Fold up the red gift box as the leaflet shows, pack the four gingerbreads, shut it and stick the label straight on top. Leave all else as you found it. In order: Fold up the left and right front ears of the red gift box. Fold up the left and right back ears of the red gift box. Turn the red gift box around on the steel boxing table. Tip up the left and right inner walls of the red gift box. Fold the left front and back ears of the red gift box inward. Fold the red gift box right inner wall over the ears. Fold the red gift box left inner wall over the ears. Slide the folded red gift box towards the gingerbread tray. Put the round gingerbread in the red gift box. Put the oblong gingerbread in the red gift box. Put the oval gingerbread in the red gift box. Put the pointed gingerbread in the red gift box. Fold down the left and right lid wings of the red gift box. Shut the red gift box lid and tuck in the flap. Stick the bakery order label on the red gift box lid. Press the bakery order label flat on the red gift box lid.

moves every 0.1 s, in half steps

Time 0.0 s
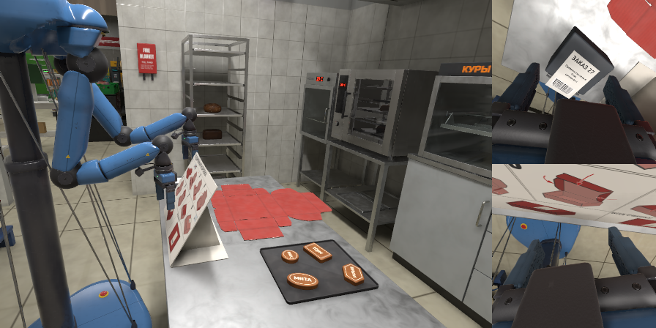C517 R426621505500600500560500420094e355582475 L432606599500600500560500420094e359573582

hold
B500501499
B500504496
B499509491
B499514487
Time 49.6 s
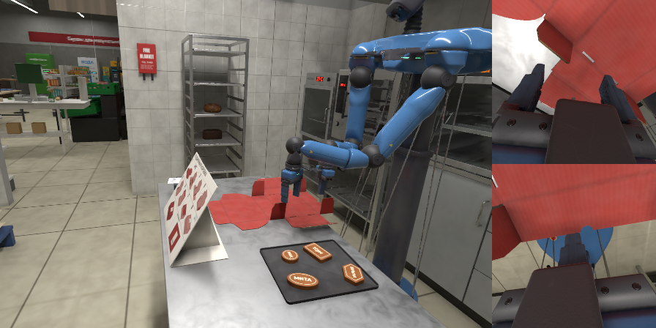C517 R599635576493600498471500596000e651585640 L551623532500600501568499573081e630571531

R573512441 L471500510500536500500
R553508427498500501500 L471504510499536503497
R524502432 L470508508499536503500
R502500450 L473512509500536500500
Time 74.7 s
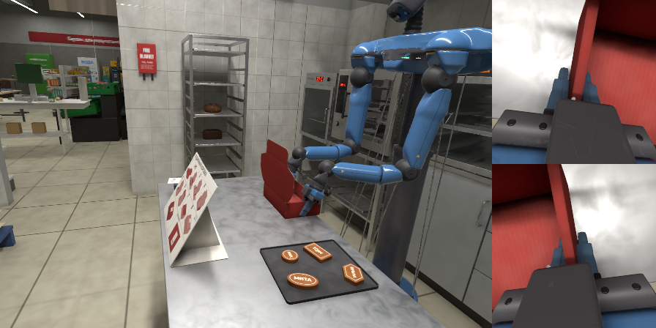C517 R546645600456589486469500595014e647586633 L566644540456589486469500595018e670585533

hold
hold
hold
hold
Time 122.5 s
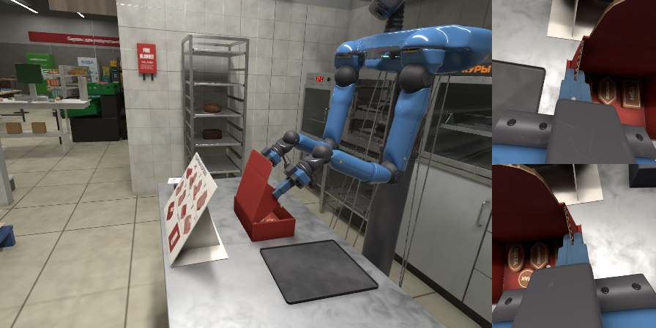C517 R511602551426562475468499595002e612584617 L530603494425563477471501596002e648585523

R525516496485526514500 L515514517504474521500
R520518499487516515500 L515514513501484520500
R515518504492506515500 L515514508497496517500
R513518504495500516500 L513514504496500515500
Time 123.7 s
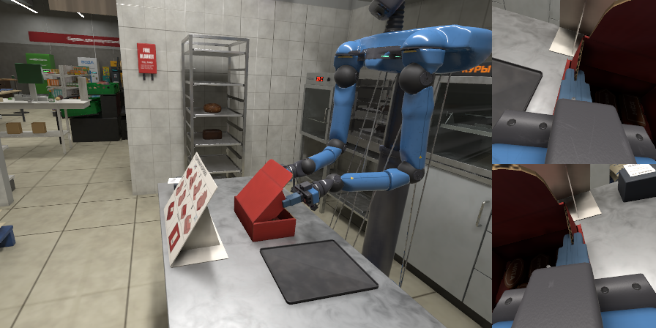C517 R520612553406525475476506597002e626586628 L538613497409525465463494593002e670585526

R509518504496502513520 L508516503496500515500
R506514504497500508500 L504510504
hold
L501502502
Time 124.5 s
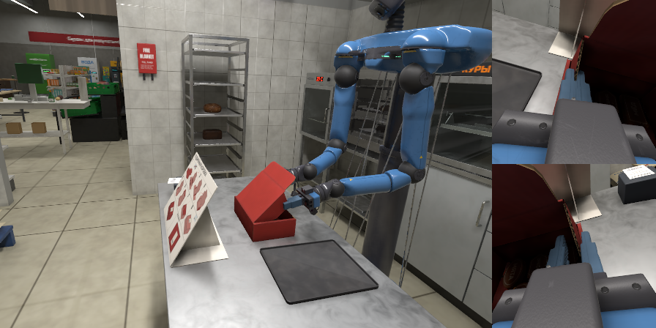C517 R522614553405519474475506597022e626586629 L539615498408519465464494593002e670584526

R557488516508496498500
R562480516516490496500
R546476513524482495500
R531470509527480496500
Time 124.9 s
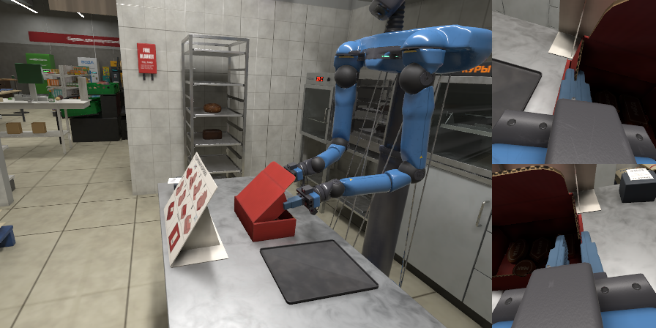C517 R534610557409526469466493594022e633585639 L539615498408519465463494593002e670584526

R521462507529480495503
R516458505529480495500
R513456503530480496510
R511456499530480496500
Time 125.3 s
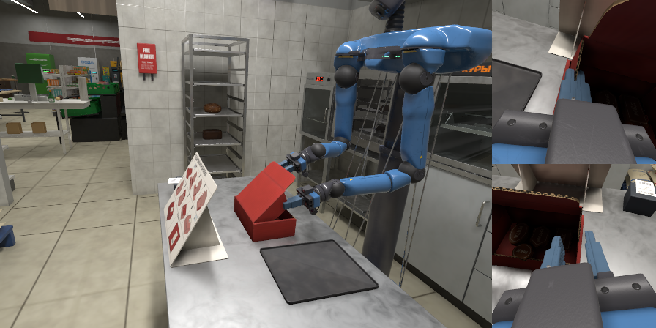C517 R538600558415537462452475584032e637584643 L539615498408519465464494593002e670584526

R509456496530480494507
R506460486529480495500
R502462477529478495508
R496468470530478494500
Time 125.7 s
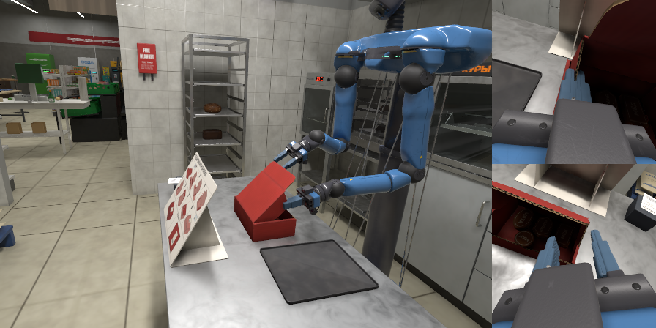C517 R539592554424550459438460568047e634585638 L539615498408519465463494593002e670584526

R494472465529480495507
R492474462529480495500
R494474461530480494500
R493474463529480495500
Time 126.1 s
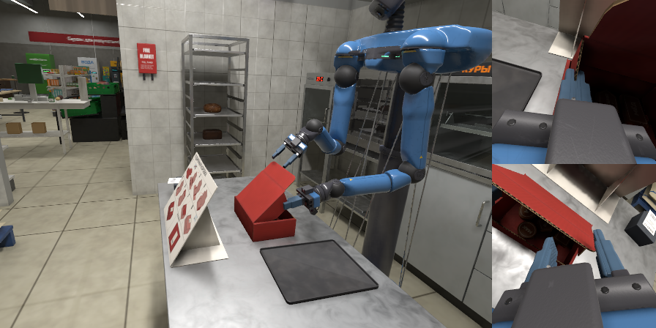C517 R538586546432562460427450547054e624586626 L539615498408519465464494593002e670584526

R493474463529480495500
R492476462529480495500
R494478461529480495500
R496482460529480495500
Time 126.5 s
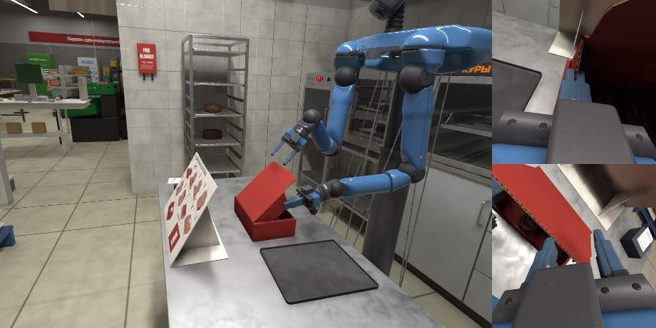C517 R536581537440572465420445523054e613583612 L539615498408519465464494593002e670584526

R496488457529480495500
R496494455529480495500
R496500455529480495500
R497504454529480495500
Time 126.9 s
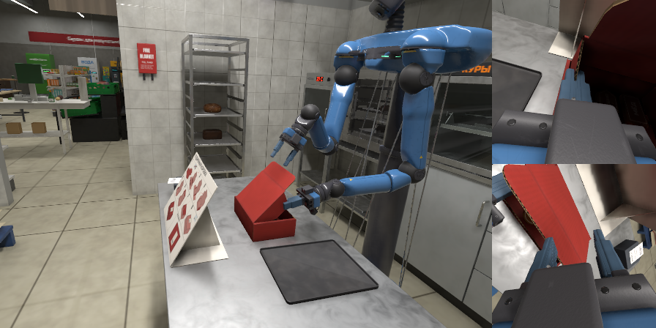C517 R535580527448581474416446498054e604578598 L539615498408519465464494593002e670584526

R498504456529480495500
R500504455529480495500
R498506456529480495500
R499504471518488496500
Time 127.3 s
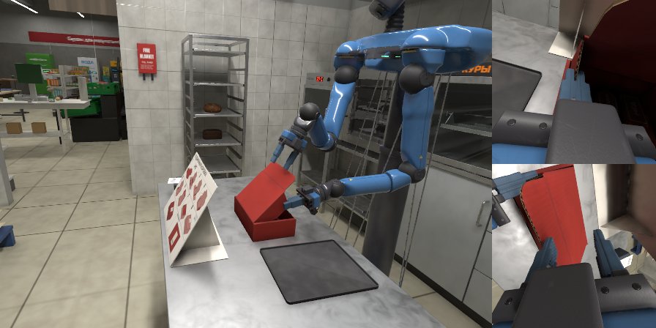C517 R535582518455588485416452474054e599571586 L539615498408519465464494593002e670584526

R501500488505496497500
hold
hold
hold
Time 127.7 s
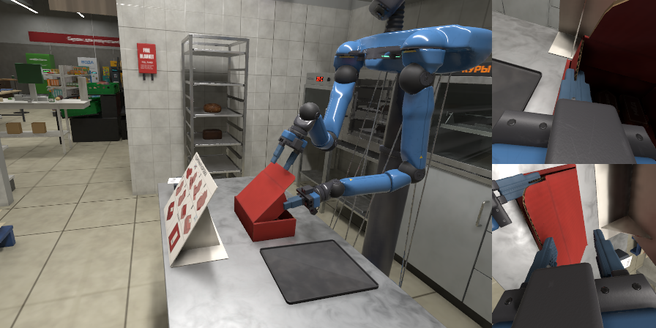C517 R535582517455588485416453473054e598570584 L539615498408519465463494593002e670584526

hold
R500520500
R502542499
R512546501
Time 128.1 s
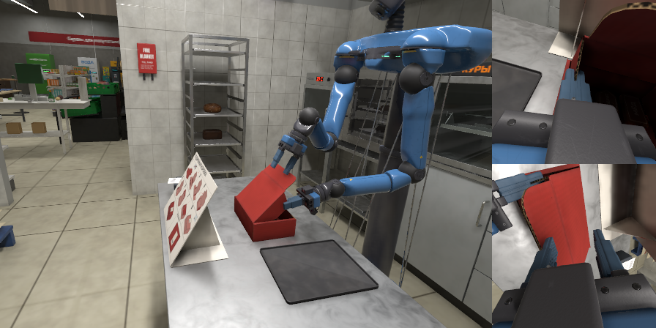C517 R536587517455588486416453473054e599571586 L539615498408519465464494593002e670584526

R521544505
R516552505
R508556503
R496556500
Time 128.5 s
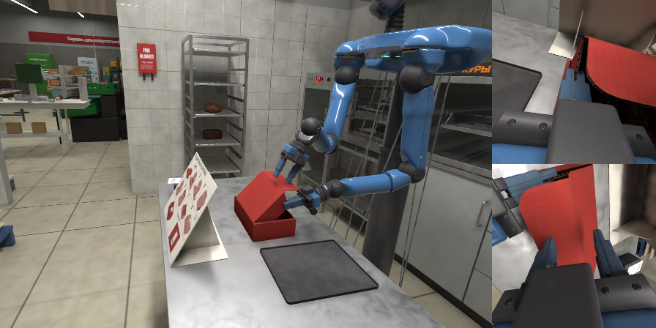C517 R538597518455588485416453473054e602574590 L539615498408519465464494593002e670584526

R487548497
R493514499
R503480501 L501500502500500500520
R504480503 L501500502
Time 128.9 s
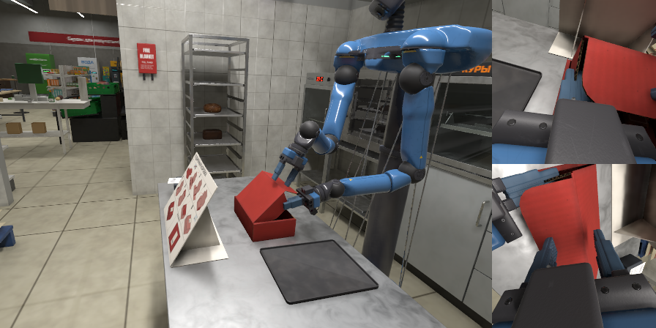C517 R538598518456589486416454473055e602574590 L539615498408519465464494593002e670584526

R500492500
hold
hold
hold
